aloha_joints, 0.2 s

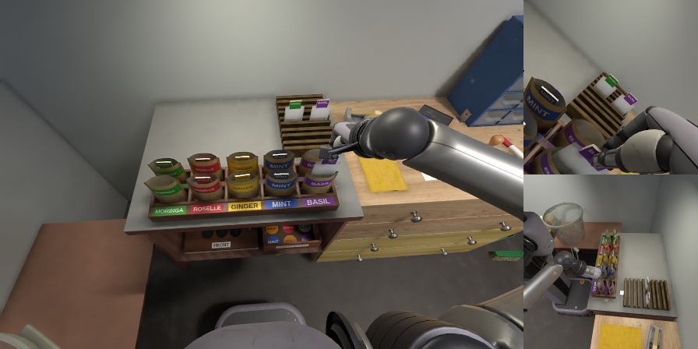R joints 102 80 88 136 -112 -73 66, 427 -181 178, 0 11 -99, 100 -8 0, 0, tips 12 34 106, 14 45 106, 6 37 55, -8 35 48. Torso joints 794. Base. Head -4 57. Camera 120 -7 593, 54 -4 -84, -7 -100 0
[1.784, 1.403, 1.532, 2.378, -1.946, -1.271, 1.151, 0.00, 0.012, 0.034, 0.106, 0.014, 0.045, 0.106, 0.006, 0.037, 0.055, -0.008, 0.035, 0.048, 0.794, 0.000, 0.000, 0.000, -0.070, 0.994]

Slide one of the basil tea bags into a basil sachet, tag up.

[1.696, 1.332, 1.473, 2.388, -2.114, -1.275, 1.215, 0.00, 0.013, 0.047, 0.102, 0.016, 0.034, 0.102, 0.006, 0.037, 0.055, -0.008, 0.035, 0.049, 0.793, 0.000, 0.000, 0.000, -0.070, 0.994]
